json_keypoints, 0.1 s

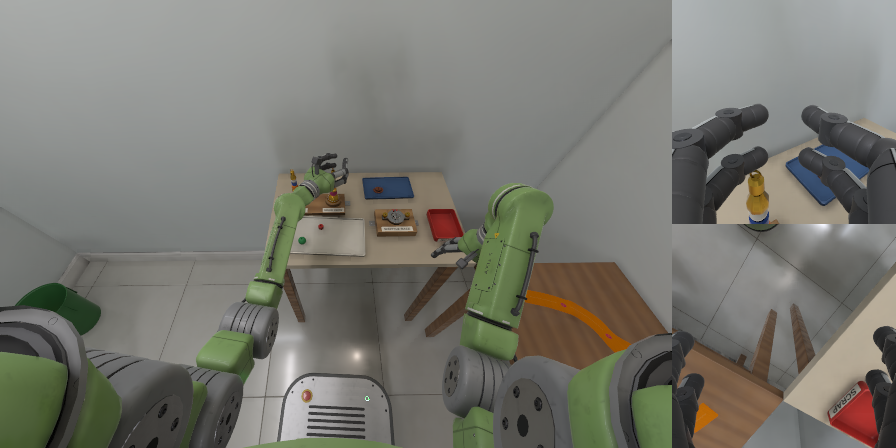R 409 -314 934, -1 1 -100, 78 63 0, 126, tips 18 -74 147, 18 74 147, -18 74 147, -18 -74 147. L 748 18 993, 86 -50 -10, -50 -86 0, 24, tips 18 20 147, 18 -19 147, -18 -20 146, -18 20 147. Base. Camera 107 2 1530, 59 2 -80, 4 -100 0
{"right": {"points": [409.7, -315.1, 1053.7, 352.4, -360.5, 933.8, 465.8, -268.4, 933.6], "thumb": [18.4, -73.8, 146.7], "index": [18.4, 73.7, 146.7], "middle": [-18.4, 73.7, 146.7], "ring": [-18.4, -73.7, 146.7]}, "left": {"points": [644.5, 78.3, 1005.0, 736.6, -0.7, 992.6, 758.6, 36.9, 992.8], "thumb": [18.4, 20.1, 146.9], "index": [18.4, -19.5, 146.8], "middle": [-18.4, -20.1, 146.5], "ring": [-18.4, 19.9, 146.6]}, "base": [0.0, 0.0, 0.000]}

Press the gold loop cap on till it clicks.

{"right": {"points": [409.9, -315.2, 1053.6, 352.5, -360.5, 933.7, 465.9, -268.4, 933.6]}, "left": {"points": [644.6, 77.5, 1004.0, 736.6, -1.8, 993.2, 758.8, 35.9, 993.3], "thumb": [18.4, 20.2, 146.9], "index": [18.4, -19.6, 146.7], "middle": [-18.4, -20.6, 146.9], "ring": [-18.4, 20.2, 147.2]}, "base": [-0.1, -0.1, 0.000]}
